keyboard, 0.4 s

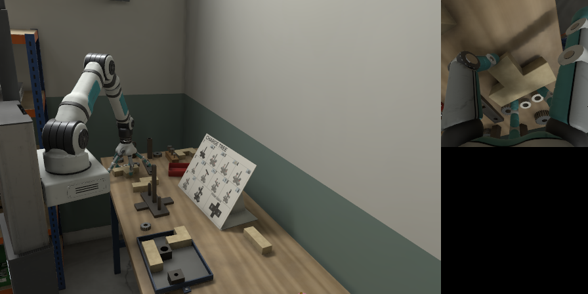R -444 764 1608, 0 100 0, -57 0 82, 95, tips 0 -55 147, 112 -36 130, 32 46 147, -33 45 147, -112 -37 129. Base. Camera 797, 2 35 93, 100 -7 0

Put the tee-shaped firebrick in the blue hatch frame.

> x17 thumb 0 15 -5 index -9 3 8 middle -7 -12 -3 ring 8 -10 -3 little 7 2 6
